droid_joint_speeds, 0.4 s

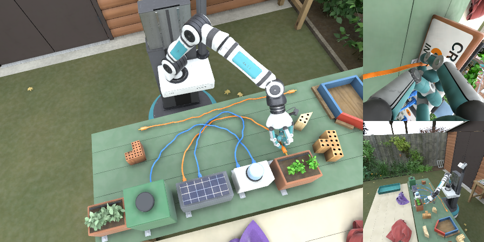R joints -41 23 88 -44 38 101, 666 390 67, 71 5 -70, 61 -55 57, 29, tips 0 30 96, 8 -7 149, 16 22 108, -8 7 148, 16 4 113. Torso joints 428. Base. Camera 986 -9 1028, -48 -1 -88, 16 98 -10

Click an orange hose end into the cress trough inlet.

[0.02, 0.06, -0.04, 0.00, -0.02, 0.00, 0.84, 0.000, 0.000, 0.000, 0.000, 0.000, 0.000, 0.000, 0.000, 0.000, 0.000, 0.000, 0.000, 0.000, 0.000, 0.000, 0.000, 0.000, 0.000, 0.000]
